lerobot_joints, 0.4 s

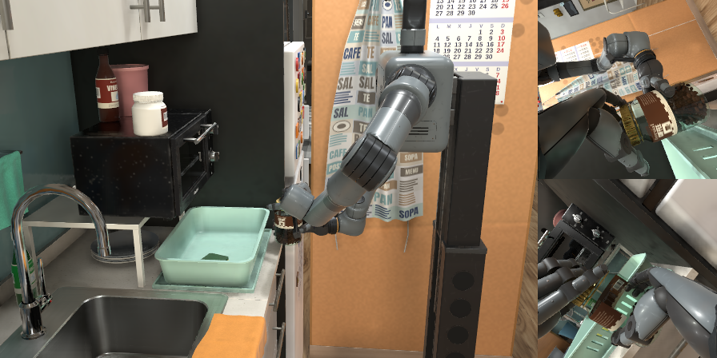R joints -1 33 -71 104 88 56 22, 386 12 71, 59 80 1, 80 -59 -3, 74, tips 14 2 124, 28 92 125, 6 94 125, -17 94 121. L joints 30 69 -83 119 6 24 -43, 393 17 154, 64 -69 -34, 71 70 -8, 70, tips 17 8 123, 29 -103 124, 6 -54 125, -13 -55 121. Torso joints 860. Camera 252 1530 689, 12 -95 -29, -99 -12 -2
{"right_j1.pos": -0.9, "right_j2.pos": 33.2, "right_j3.pos": -71.5, "right_j4.pos": 104.3, "right_j5.pos": 88.4, "right_j6.pos": 56.2, "right_j7.pos": 22.5, "right_grip.pos": 77, "right_thumb_x.pos": 14.0, "right_thumb_y.pos": 2.5, "right_thumb_z.pos": 123.6, "right_index_x.pos": 27.7, "right_index_y.pos": 92.2, "right_index_z.pos": 124.7, "right_middle_x.pos": 5.6, "right_middle_y.pos": 93.6, "right_middle_z.pos": 124.6, "right_ring_x.pos": -16.9, "right_ring_y.pos": 94.5, "right_ring_z.pos": 120.5, "left_j1.pos": 29.9, "left_j2.pos": 69.0, "left_j3.pos": -83.5, "left_j4.pos": 118.5, "left_j5.pos": 5.7, "left_j6.pos": 24.4, "left_j7.pos": -43.0, "left_grip.pos": 73, "left_thumb_x.pos": 17.2, "left_thumb_y.pos": 8.5, "left_thumb_z.pos": 123.3, "left_index_x.pos": 28.8, "left_index_y.pos": -103.2, "left_index_z.pos": 124.4, "left_middle_x.pos": 5.6, "left_middle_y.pos": -53.6, "left_middle_z.pos": 125.2, "left_ring_x.pos": -13.3, "left_ring_y.pos": -54.9, "left_ring_z.pos": 121.5, "t1.pos": 859.7}

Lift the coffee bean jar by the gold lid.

{"right_j1.pos": -0.9, "right_j2.pos": 33.2, "right_j3.pos": -71.5, "right_j4.pos": 104.4, "right_j5.pos": 88.2, "right_j6.pos": 56.3, "right_j7.pos": 22.4, "right_grip.pos": 61, "right_thumb_x.pos": 19.2, "right_thumb_y.pos": 47.5, "right_thumb_z.pos": 116.5, "right_index_x.pos": 25.8, "right_index_y.pos": 63.7, "right_index_z.pos": 122.6, "right_middle_x.pos": 5.6, "right_middle_y.pos": 78.6, "right_middle_z.pos": 123.5, "right_ring_x.pos": -16.8, "right_ring_y.pos": 86.8, "right_ring_z.pos": 120.9, "left_j1.pos": 29.9, "left_j2.pos": 69.0, "left_j3.pos": -83.5, "left_j4.pos": 118.5, "left_j5.pos": 5.7, "left_j6.pos": 24.4, "left_j7.pos": -43.0, "left_grip.pos": 24, "left_thumb_x.pos": 19.2, "left_thumb_y.pos": -43.7, "left_thumb_z.pos": 120.7, "left_index_x.pos": 26.0, "left_index_y.pos": -73.1, "left_index_z.pos": 127.1, "left_middle_x.pos": 5.6, "left_middle_y.pos": -42.6, "left_middle_z.pos": 118.2, "left_ring_x.pos": -14.4, "left_ring_y.pos": -72.9, "left_ring_z.pos": 121.4, "t1.pos": 859.8}
